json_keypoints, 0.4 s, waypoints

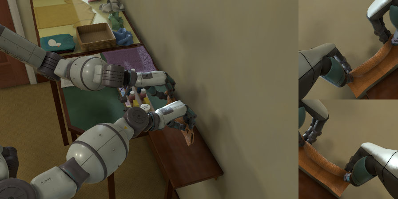R 817 -380 224, 57 0 -82, 81 15 57, 1, tips 21 43 154, 30 65 156, 6 65 155. L 817 -202 221, 57 0 -82, -81 15 -56, 2, tips 22 -43 154, 29 -66 155, 5 -66 156. Base. Camera 379 -1128 1134, 26 68 -68, 94 -33 3
{"right": {"points": [748.5, -379.5, 322.1, 808.8, -381.5, 217.8, 826.0, -378.3, 229.9], "thumb": [21.5, 43.2, 154.2], "index": [30.4, 65.2, 155.5], "middle": [6.4, 64.5, 155.1]}, "left": {"points": [748.3, -202.3, 319.5, 807.5, -200.5, 214.5, 825.6, -203.8, 227.0], "thumb": [22.1, -43.2, 153.9], "index": [29.1, -65.8, 155.3], "middle": [5.4, -65.8, 156.1]}, "base": [0.0, 0.0, 0.000]}

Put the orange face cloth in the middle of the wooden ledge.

{"right": {"points": [817.8, -422.6, 232.9, 879.2, -424.7, 129.3, 895.4, -421.7, 140.8], "thumb": [23.6, 65.3, 147.1], "index": [29.1, 49.9, 149.5], "middle": [6.5, 58.1, 151.7]}, "left": {"points": [818.7, -241.8, 229.1, 879.8, -241.2, 125.4, 895.9, -244.1, 136.8], "thumb": [23.0, -63.6, 147.2], "index": [29.1, -52.8, 150.1], "middle": [6.3, -56.4, 151.4]}, "base": [-0.1, 0.0, 0.000]}
